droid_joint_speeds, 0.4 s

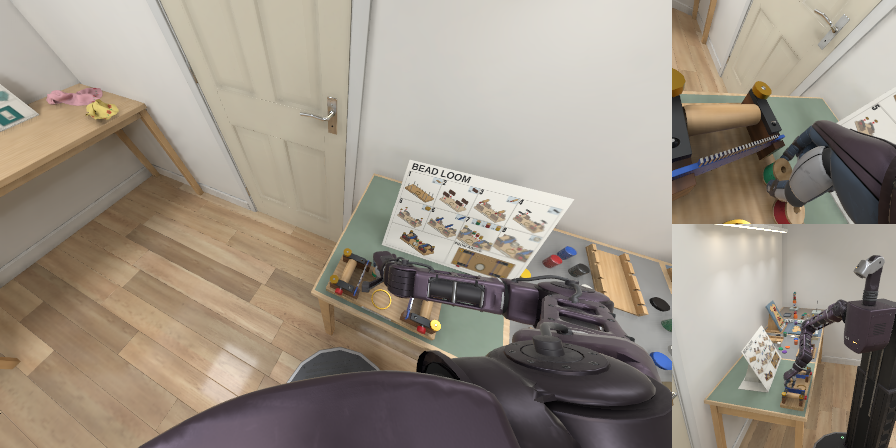R joints 24 55 -72 120 2 -66 81, 375 -174 54, -1 0 -100, 100 -5 -1, 11, tips 12 23 104, 13 55 105, 5 38 53, -8 35 47, -18 35 43. Torso joints 787. Base. Head -8 55. Camera 122 -13 698, 57 -8 -82, -14 -99 0

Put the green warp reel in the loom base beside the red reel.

[-0.02, -0.02, 0.00, -0.06, -0.03, 0.04, 0.01, 1.00, 0.000, 0.000, 0.000, 0.000, 0.000, 0.000, 0.000, 0.000, 0.000, 0.000, 0.000, 0.000, 0.000, 0.000, 0.000, 0.000, 0.000, 0.000, 0.000, 0.00, 0.00]
